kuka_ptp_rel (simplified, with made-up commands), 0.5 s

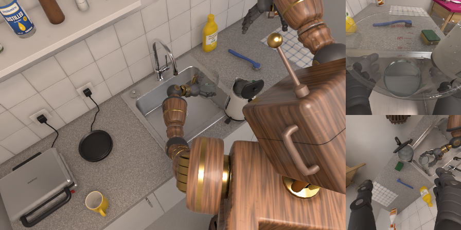R joints 111 -23 2 9 -111 -65, 666 43 1460, 0 0 -100, 0 100 0, 126, tips 0 -75 145, 23 74 147, 0 74 147, -23 74 147. L joints 28 17 55 74 -60 12, 728 254 990, 58 -66 -48, -75 -66 0, 105, tips 0 66 145, 23 -58 147, 0 -57 147, -23 -55 147. Torso joints 936. Camera -158 215 2133, 51 15 -85, 15 -99 -8

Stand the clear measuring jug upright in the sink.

R: PTP_REL {A1 -0.24, A2 -0.12, A3 0.42, A4 -0.06, A5 -0.17, A6 0.08}
L: PTP_REL {A1 0.79, A2 -0.31, A3 -12.50, A4 7.26, A5 6.38, A6 -11.11}
L: GRIP(90.6)
